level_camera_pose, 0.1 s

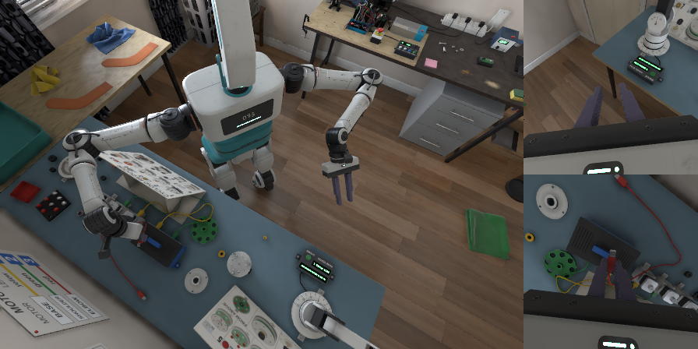R -446 915 156, -1 100 -1, -99 0 15, 15. L 339 874 296, 23 67 -70, -95 0 -31, 36. Base. Camera 1100, 1 91 42, 100 -1 0
R388729289499600499401500515015 L585719324523567430405500469036 B500500500

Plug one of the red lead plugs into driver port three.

R392729298500600500404500530000
